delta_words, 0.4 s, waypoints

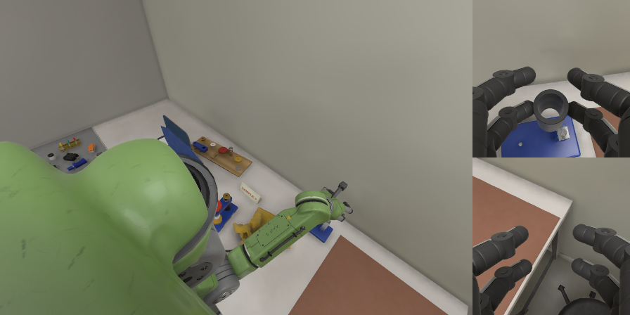R 622 517 -117, 20 71 67, 96 0 -28, 40, tips 18 -28 146, 18 28 147, -18 28 147, -18 -28 147. L 361 601 361, 65 62 43, 55 0 -83, 28, tips 18 22 147, 18 -22 147, -18 -23 147, -18 23 147. Base. Head 51 45. Camera 1638, 0 71 70, 100 0 0

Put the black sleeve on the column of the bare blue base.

R near 1 open 1t500500501i500500499m500500499r500500499 L left 4 down 9 near 25 tipaway 0 close 1t500500500i500501500m500511497r500490497
